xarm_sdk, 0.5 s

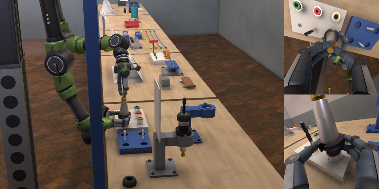R 386 -105 874, 87 49 -4, 48 -86 -14, 51, tips 0 -38 145, 12 35 146, -12 26 146. L 391 -105 992, 0 2 -100, 9 -100 -2, 6, tips 0 12 143, 12 -10 145, -12 -11 145. Base. Camera 152 -1965 1640, 16 93 -33, 98 -18 -1
right.set_servo_cartesian([386.2, -105.2, 874.1, -104.4, -81.9, -46.1])
right.set_gripper_position(343)
right.move_thumb(0.0, -37.6, 144.6)
right.move_index(11.5, 34.5, 146.4)
right.move_middle(-11.5, 26.2, 145.8)
left.set_servo_cartesian([391.0, -104.8, 991.7, -178.8, 0.0, 5.4])
left.set_gripper_position(39)
left.move_thumb(0.0, 12.3, 142.6)
left.move_index(11.5, -9.8, 144.8)
left.move_middle(-11.5, -11.5, 144.6)
base.move(0.0, 0.0, 0.0)

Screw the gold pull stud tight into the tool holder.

right.set_servo_cartesian([386.1, -105.3, 874.1, -104.3, -81.6, -46.2])
right.set_gripper_position(242)
right.move_thumb(0.0, -7.4, 136.5)
right.move_index(11.5, 6.1, 138.6)
right.move_middle(-11.5, 2.5, 137.0)
left.set_servo_cartesian([388.7, -104.8, 992.9, -180.0, 0.2, -61.7])
left.set_gripper_position(0)
left.move_thumb(0.0, -2.1, 136.3)
left.move_index(11.5, 2.3, 139.9)
left.move_middle(-11.5, 1.0, 139.7)
base.move(-0.1, -0.1, 0.0)
